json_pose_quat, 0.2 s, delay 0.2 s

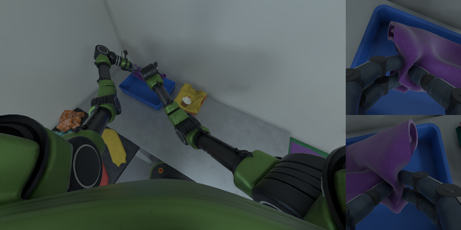R 688 172 161, 45 -25 -86, -50 -86 -1, 6, tips 0 -21 144, 12 2 147, -12 3 146. L 776 355 159, 48 -19 -86, -20 -98 10, 4, tips 0 14 145, 12 -9 145, -12 -5 145. Base. Head 5 62. Camera 99 8 784, 46 4 -88, 9 -100 0
{"right": {"position": [0.688, 0.172, 0.161], "rotation": [0.066, 0.929, -0.253, 0.261], "gripper": 0.006, "thumb": [0.000, -0.021, 0.144], "index": [0.012, 0.002, 0.147], "middle": [-0.012, 0.003, 0.146]}, "left": {"position": [0.776, 0.355, 0.159], "rotation": [0.076, 0.960, -0.081, 0.258], "gripper": 0.004, "thumb": [0.000, 0.014, 0.145], "index": [0.012, -0.009, 0.145], "middle": [-0.012, -0.005, 0.145]}, "base": [0.000, 0.000, 0.000], "head": [0.089, 1.083]}

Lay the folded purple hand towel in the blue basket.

{"right": {"position": [0.693, 0.169, 0.137], "rotation": [0.073, 0.936, -0.257, 0.227], "gripper": 0.000, "thumb": [0.000, -0.002, 0.137], "index": [0.012, -0.012, 0.139], "middle": [-0.012, -0.010, 0.139]}, "left": {"position": [0.781, 0.353, 0.136], "rotation": [0.048, 0.967, -0.092, 0.233], "gripper": 0.000, "thumb": [0.000, -0.005, 0.136], "index": [0.012, 0.003, 0.140], "middle": [-0.012, 0.007, 0.140]}}
